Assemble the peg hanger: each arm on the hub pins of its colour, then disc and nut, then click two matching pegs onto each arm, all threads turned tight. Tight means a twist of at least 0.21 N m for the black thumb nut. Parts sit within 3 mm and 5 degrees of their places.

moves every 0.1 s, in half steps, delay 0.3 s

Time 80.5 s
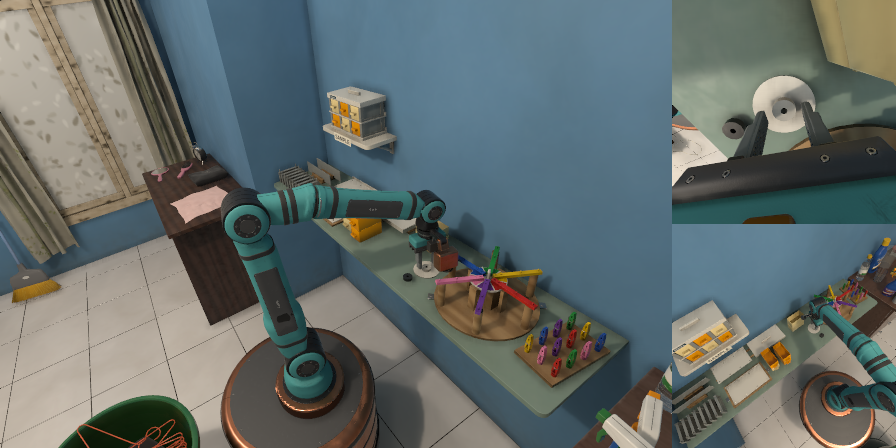C533 R551712496500600500595500533045

R498512499
hold
hold
hold
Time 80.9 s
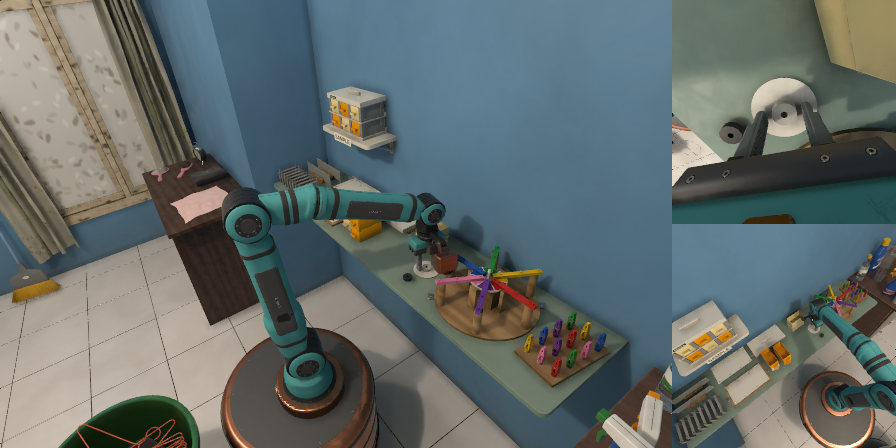C533 R551715496500600500595500533045

R497498500500500500460
R497498500500500500460
R498498499500500500461
hold
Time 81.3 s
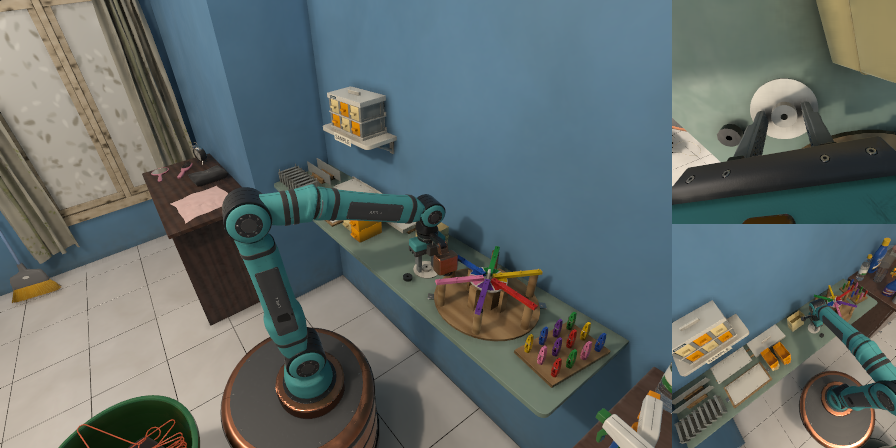C533 R551716496500600500595500533045

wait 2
R497494500
R497488500
R497472500
R498452499
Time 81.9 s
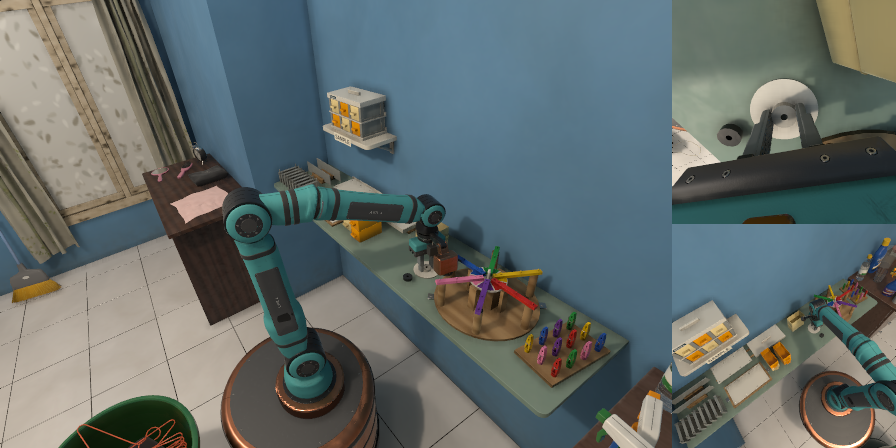C533 R551716496500600500595500533030

R500414497
R498380493
R498354483
R499352469
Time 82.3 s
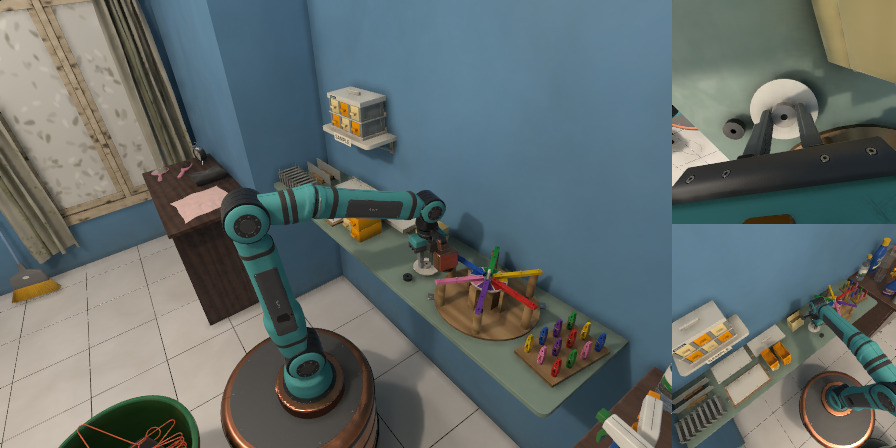C533 R551711496500600500595500533030

R508382432
R520422398
R545460374
R570480369
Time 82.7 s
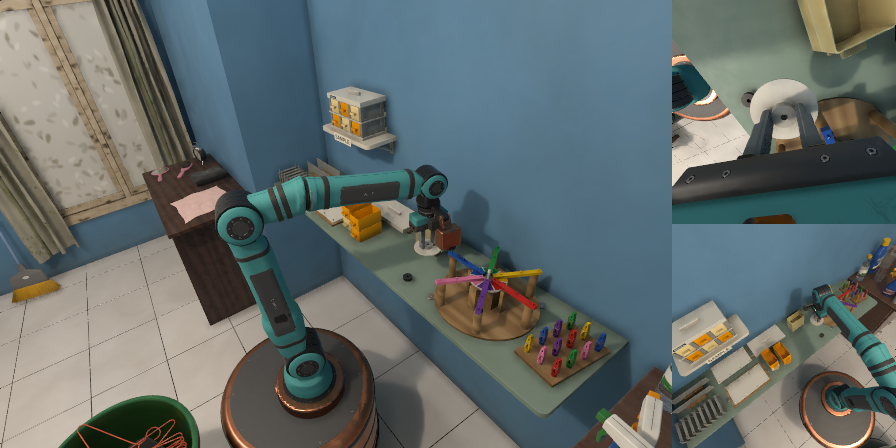C533 R551687493500600500595500533030

R595492376
R610496388
R620498411
R621500433
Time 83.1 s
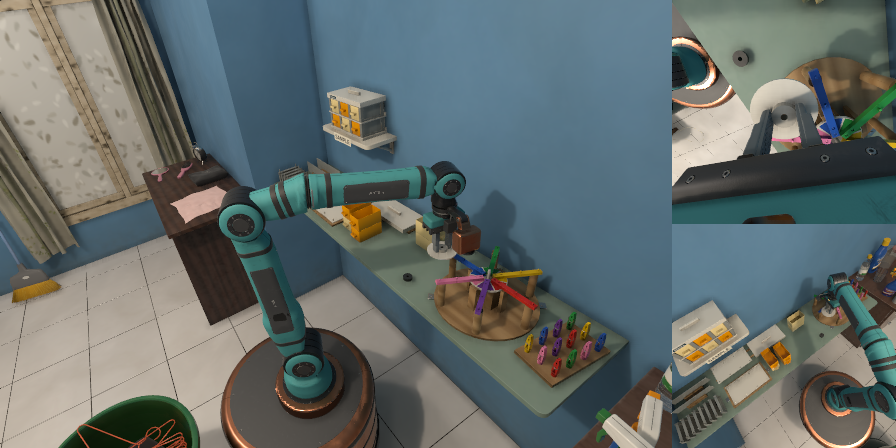C533 R560679472500600501595500533030

R596508457
R567514474
R533516488
R515514494
